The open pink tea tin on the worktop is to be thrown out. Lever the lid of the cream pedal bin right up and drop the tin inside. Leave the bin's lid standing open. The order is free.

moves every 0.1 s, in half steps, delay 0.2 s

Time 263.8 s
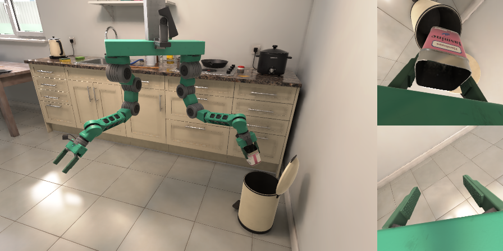C525 R337665478448559439424500565103e399630607 L608686540545589490588458521074e515636615

L547590497
L537592496500500496500
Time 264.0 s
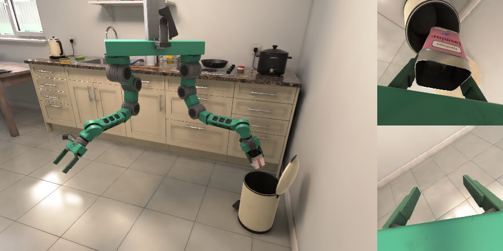C525 R337665478448559439424500565103e399630607 L615694539547588491587455522074e518636612

L528596497501500497500
L520598498
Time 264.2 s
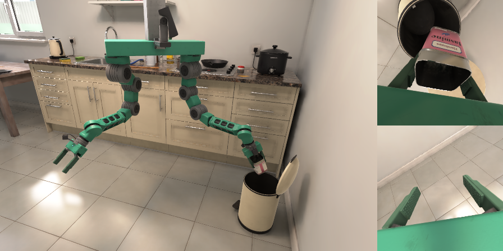C525 R337665478448559439424500565103e399630607 L619703539548587491586454522074e521637610

L515598498
L512594497
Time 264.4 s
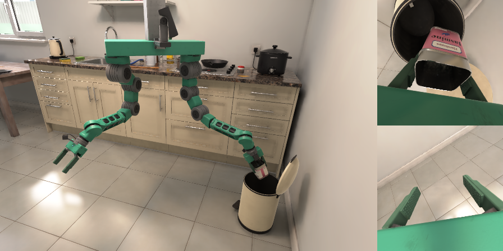C525 R337665479448559439424500565103e399630607 L621712539549587492586454521074e523637608

L510578497
L505558497499500498531
